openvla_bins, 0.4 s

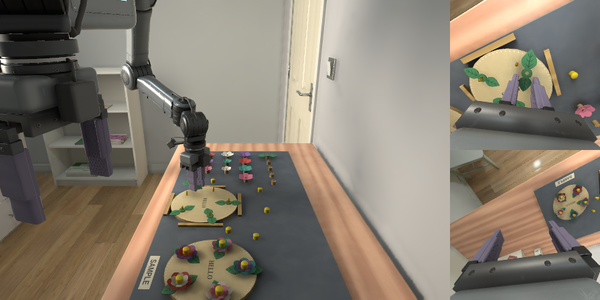R -173 39 335, 1 93 37, 30 -36 89, 94. L -93 114 997, 1 93 37, 58 -31 75, 27. Base. Camera 530, -1 -93 -37

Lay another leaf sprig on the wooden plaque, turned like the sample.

128 128 128 128 128 128 255 115 135 119 128 135 130 71 128 128 128
